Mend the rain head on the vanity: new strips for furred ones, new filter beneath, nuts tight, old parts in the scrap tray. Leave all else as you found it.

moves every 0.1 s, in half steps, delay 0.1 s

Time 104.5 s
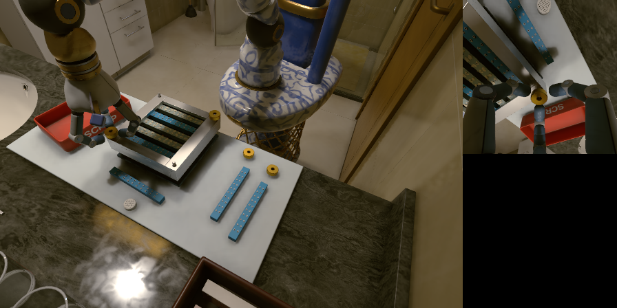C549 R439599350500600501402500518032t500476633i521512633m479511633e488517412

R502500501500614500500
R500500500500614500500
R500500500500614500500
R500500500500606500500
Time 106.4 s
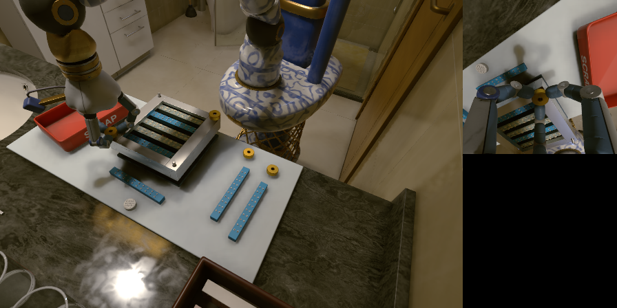C549 R439599350500600500495500600022t500481632i516509632m483510633e493517408

R500498500500388500500i497498498m505499498
R500498500502384501500t500501499i497497497
R500498500501384502500i496496497m506498497
R500500500500384500500
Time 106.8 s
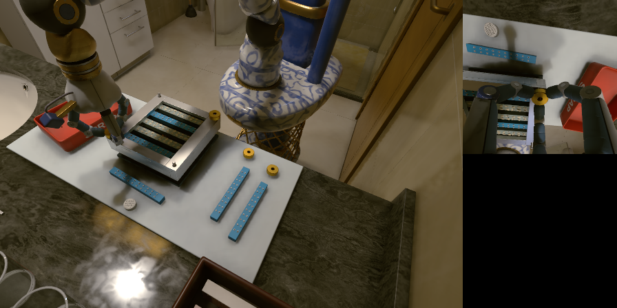C549 R439599351500600501422499562022t500481632i516510632m483509633e490517411

R500498500500384500500t500502499i497497498e478502518
R500498500500384500500
R500498500500384500500i497497498
R500498500502384501500m505499498
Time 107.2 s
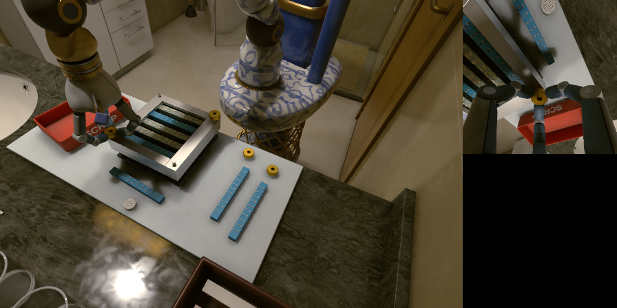C549 R439599351499600500400499492022t500481632i516509632m483508633e487517414

R500498500502384501500
R500498500502384501500
R500500500500384500500
R500500500500384500500
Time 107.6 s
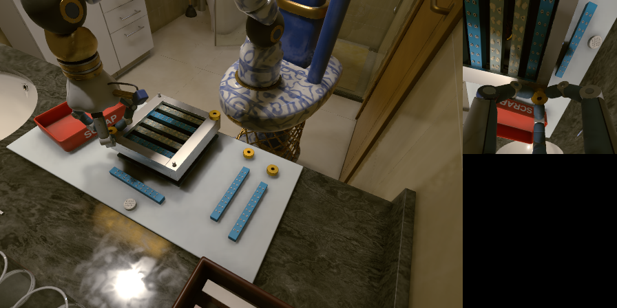C549 R440599351499600500440500420022t500481632i516509632m483508633e484518416

R500498500500384500500
R500498500502384501500
R499500502502384501500e476510516
R499500502502384501500
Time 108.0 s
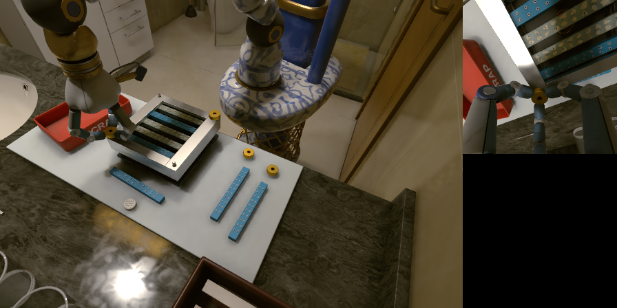C549 R440599351500600500522500402022t500481632i516509633m483509633e481519419

R499500502500384500500
R500498500500384500500i496496498
R500498500500384500500
R500500500502384501500i496496497
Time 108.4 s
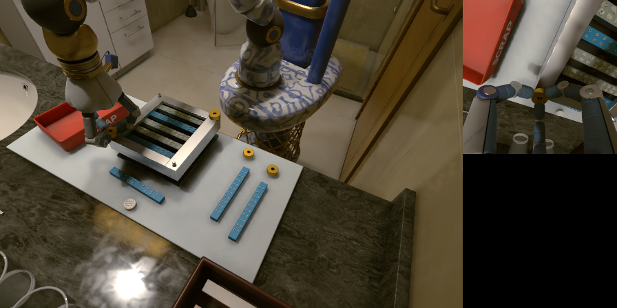C549 R440599351500600500588500452022t500481632i516509633m484509633e476521422

R499500502502384501500i496497497
R499500502500384500500e474518515
R499500502500384500500
R500500500500392500500
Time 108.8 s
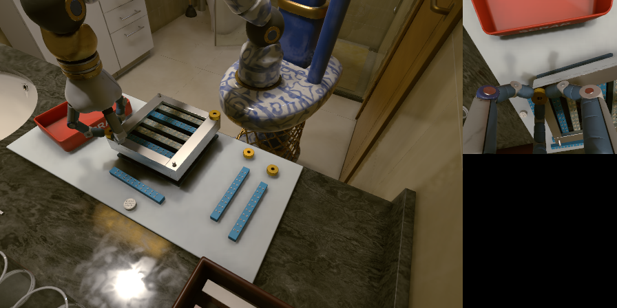C549 R440599351500600500594500535021t500481632i516508632m483509633e471524425

R500498500500432500500
R500500500500474500500
Ri498497498m504499498
Rt500501499m503499498
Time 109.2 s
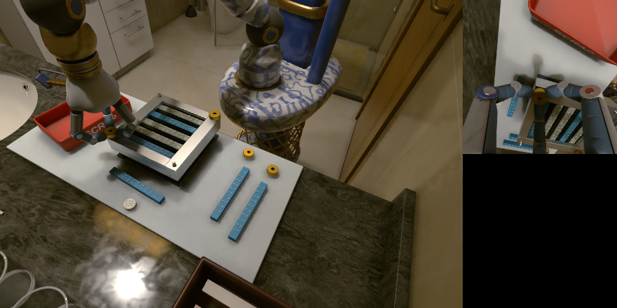C549 R440599351500600500564500577021t500481632i516508632m483509633e468527426

Ri498498499m502499499
R499500502500504500500t500501500i499500500m501500500
R500498500500516500500t500499500i500501500m500501500
R500500500500552500500i501501500m499501500
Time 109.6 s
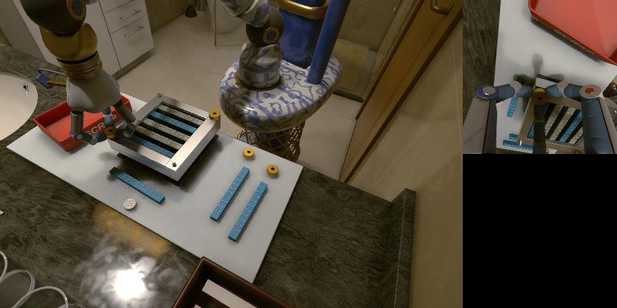C549 R440599351500600500565500576022t500480632i517508633m483509633e468526426

R500500500500590500500t500498500i502501500m498501500
R500500500498608499500t500498500i502501500
R500498500498612499500t500497500i503502500m497501500
R500498500500614500500e517488491
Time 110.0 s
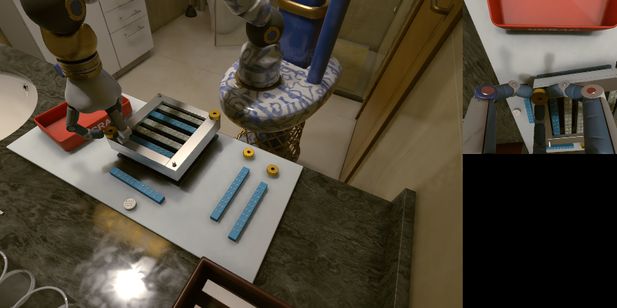C549 R440599351500600500595500530027t500478632i518509633m481510633e472524425

R500498500500614500500
R498500499500614500500i501501500
R500500500500612500500
R500500500498612499500
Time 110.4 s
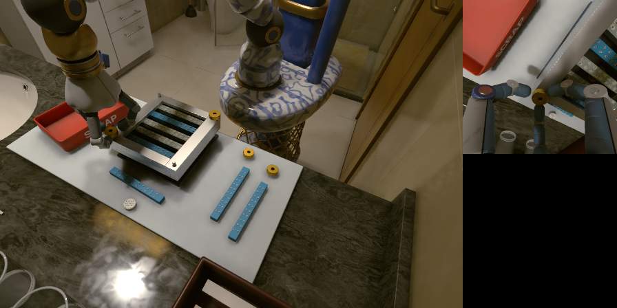C549 R439599351500600500586500449031t500476632i521511633m479511633e476521422

R500500500498612499500m500501499
R500498500500614500500
R501500498501614498500
R500500500498612499500
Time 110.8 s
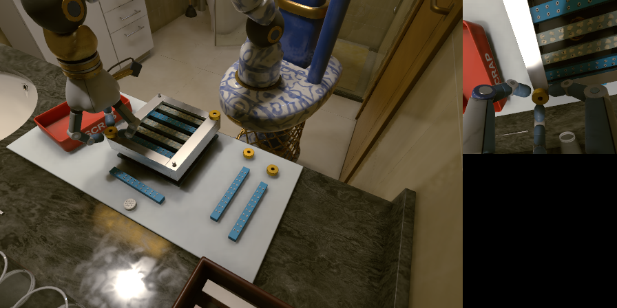C549 R439599351499600500510500401032t500476632i521511633m479512632e481519418

R500500500498612499500
R500498500500612500500
R500500500500612500500
R500500500498614499500e511498491
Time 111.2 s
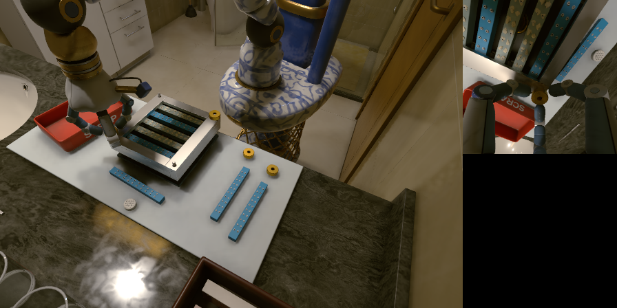C549 R439599351500600500442500419032t500476632i521511633m479512632e484518416

R500500500498614499500
R500498500500612500500
R501498498500612500500
R500500500498612499500
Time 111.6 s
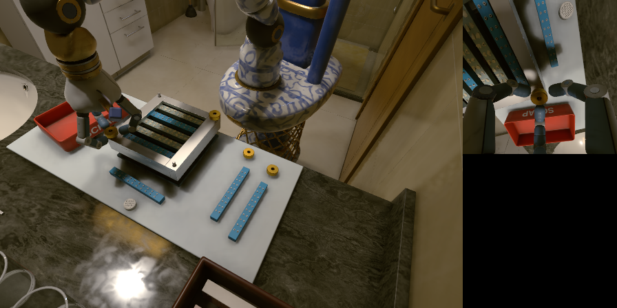C549 R439599351500600500401500489032t500476632i521511633m479512632e487518414

R500502500498614499500
R502500501500614500500
R500500500500612500500
R500500500500612500500
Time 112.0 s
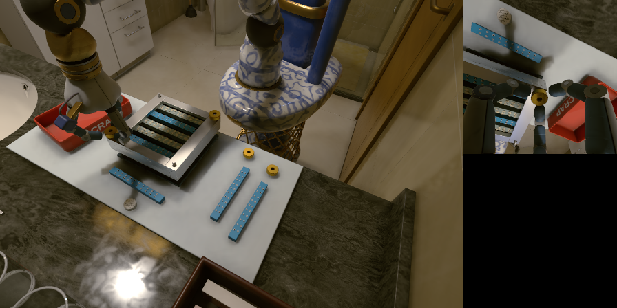C549 R439599350500600500425500566032t500476632i521511633m479512632e491517411

R500500500500606500500
R500500500500566500500
R500500500500524500500
hold
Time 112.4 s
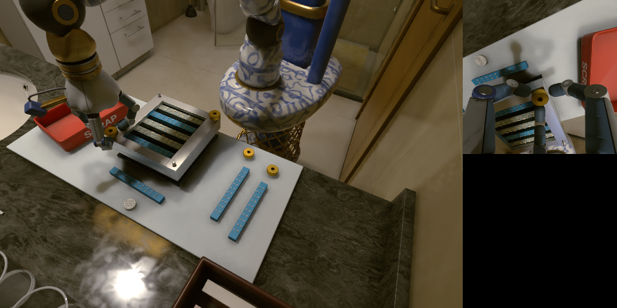C549 R439599350500600500486500599032t500476632i521511633m479512632e494518408

R500498500
Rt500503500i497499500m502499500
Rt500505500i495498500m504498500
hold
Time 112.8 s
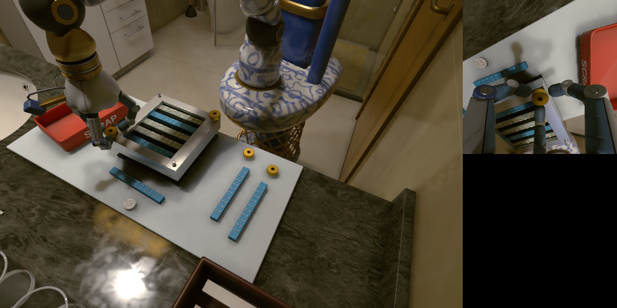C549 R439599350500600500486500599030t500478632i520511633m480512632e494518408

Rt500503500i495497499m504498500
Rt500503500i498499500m499500500
Rt500499500i499499499m501499499
Rt500501498i496498497m504498497
hold
R500500500500492500500t500501499i497499498m503498498
R500500500500454500500m503498499
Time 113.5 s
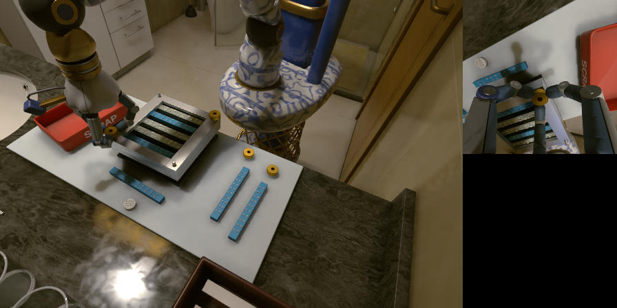C549 R439599351500600500486500599023t500481632i516509632m482510632e494518408

R500500500499412502500i497498499m504498499e485496516
R500498500499390502500i497497498
R500498500500386500500t500502499i497496498m505499498
R500500500502384501500i496496498
